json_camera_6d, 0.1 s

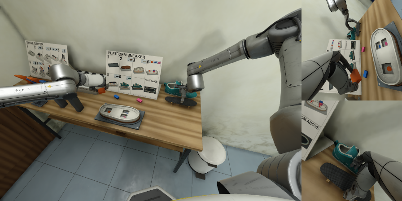R 212 -27 807, -9 67 74, 21 -71 67, 77, tips 11 4 134, 25 98 135, 7 98 135, -11 98 131. L -296 -67 697, -18 26 95, -92 30 -26, 22, tips 14 -24 134, 16 -74 135, 7 -48 67, -11 -47 60. Base. Camera 631, 0 -69 -73
{"right": {"position": [0.212, -0.027, 0.807], "rotation": [-0.974, -0.216, 0.074, 0.209, -0.709, 0.673], "gripper": 0.077, "thumb": [0.011, 0.004, 0.134], "index": [0.025, 0.098, 0.135], "middle": [0.007, 0.098, 0.135], "ring": [-0.011, 0.098, 0.131]}, "left": {"position": [-0.296, -0.067, 0.697], "rotation": [0.348, 0.919, -0.185, -0.920, 0.296, -0.257], "gripper": 0.022, "thumb": [0.014, -0.024, 0.134], "index": [0.016, -0.074, 0.135], "middle": [0.007, -0.048, 0.067], "ring": [-0.011, -0.047, 0.060]}, "base": [0.000, 0.000, 0.000]}

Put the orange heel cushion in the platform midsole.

{"right": {"position": [0.212, -0.027, 0.807], "rotation": [-0.974, -0.216, 0.074, 0.209, -0.710, 0.673], "gripper": 0.077, "thumb": [0.011, 0.004, 0.134], "index": [0.025, 0.098, 0.135], "middle": [0.007, 0.098, 0.135], "ring": [-0.011, 0.098, 0.131]}, "left": {"position": [-0.287, -0.061, 0.685], "rotation": [0.211, 0.951, -0.226, -0.972, 0.180, -0.151], "gripper": 0.007, "thumb": [0.015, -0.038, 0.131], "index": [0.018, -0.062, 0.132], "middle": [0.007, -0.049, 0.068], "ring": [-0.011, -0.046, 0.060]}, "base": [0.000, 0.000, 0.000]}
